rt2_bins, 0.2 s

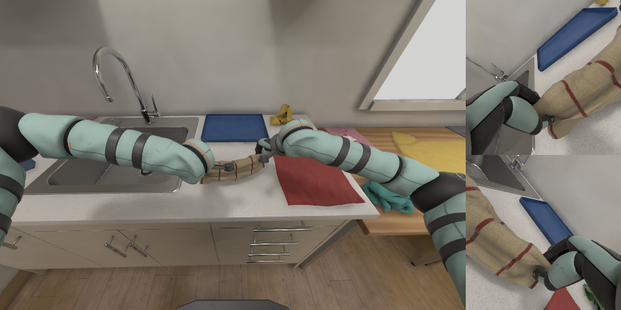R 548 -99 976, 6 8 -100, 95 30 8, 2, tips 14 35 102, 18 49 104, 4 50 104. L 485 94 977, 9 -3 -100, -95 -30 -8, 0, tips 13 -35 102, 17 -48 104, 3 -47 104. Base. Head 0 35. Camera 153 0 1365, 73 0 -68, 0 -100 0

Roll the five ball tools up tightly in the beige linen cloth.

0 133 130 128 130 122 121 255 128 128 128 128 128 128 128 128 128 138 131 128 130 122 121 255 128 128 128 128 128 128 128 128 128 128 128 128 128 128
